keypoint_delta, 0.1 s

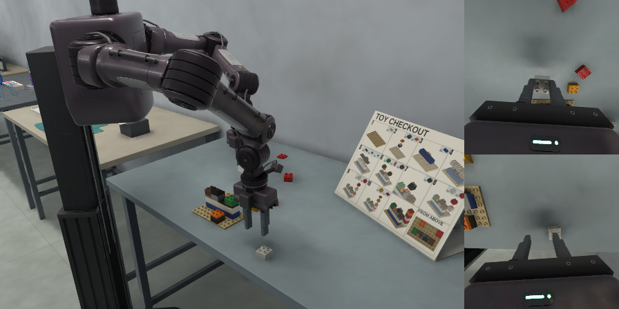R 25 587 942, -1 100 0, 74 1 -67, 44. L 3 555 1284, 1 100 0, 64 0 -77, 30. Base. Camera 658, -3 37 93, 100 7 0

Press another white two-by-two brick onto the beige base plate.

R513515475501500498502499499 L453491463478501523517501475 B500500500
